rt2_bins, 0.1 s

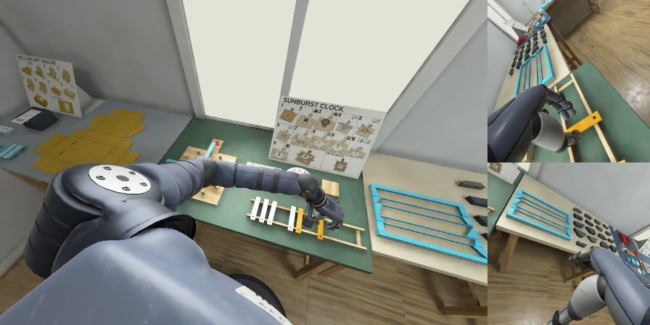R 351 -481 242, 0 0 -100, 100 0 0, 96, tips 15 -12 123, 21 106 124, 4 106 125, -13 107 122, -28 104 102. L 474 -29 51, 2 -5 -100, -39 92 -5, 24, tips 15 -27 125, 24 -66 126, 7 -66 125, -10 -41 66, -21 -39 60. Base. Head 39 52. Camera 109 47 703, 48 39 -78, 63 -78 0

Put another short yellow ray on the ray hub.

0 128 128 128 128 128 128 0 128 128 128 128 128 128 128 128 128 128 128 128 128 128 128 128 128 122 128 128 128 190 128 128 128 128 128 128 128 128 128 128 128 128 128 128 128 128 128 128 128 128
